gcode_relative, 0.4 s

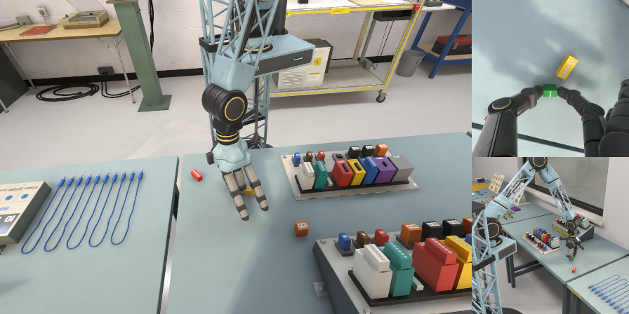R 531 -328 31, 7 0 -100, 100 6 7, 23, tips 0 -25 176, 30 125 157, 0 22 178, -30 124 158. Camera 964 -509 585, -67 30 -68, 44 90 -3

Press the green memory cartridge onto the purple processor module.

G91 G1 X0.0 Y-0.1 Z11.3 A0.0 B0.0 C0.0 S3.8
M100 (thumb) 0.0 26.8 -13.9
M100 (index) 0.0 -10.5 8.1
M100 (middle) 0.0 -37.1 -24.0
M100 (ring) 0.0 -12.4 9.9
